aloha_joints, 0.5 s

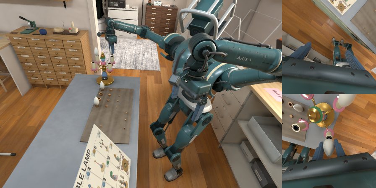R joints 87 81 -69 89 -90 108 -1, 400 -513 249, 0 0 -100, 15 -99 0, 33. L joints -8 129 28 100 132 -97 26, 370 348 402, 0 0 -100, 0 -100 0, 110. Torso joints 444. Base. Camera 688 653 763, -34 -71 -62, -92 40 5
[-0.144, 2.258, 0.495, 1.742, 2.297, -1.698, 0.448, 1.00, 1.524, 1.419, -1.206, 1.560, -1.577, 1.891, -0.009, 0.30, 0.444, 0.000, 0.000, 0.000]

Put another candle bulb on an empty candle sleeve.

[-0.144, 2.258, 0.496, 1.742, 2.297, -1.698, 0.448, 1.00, 1.492, 1.430, -1.219, 1.573, -1.577, 1.843, -0.007, 0.00, 0.444, 0.000, 0.000, 0.000]
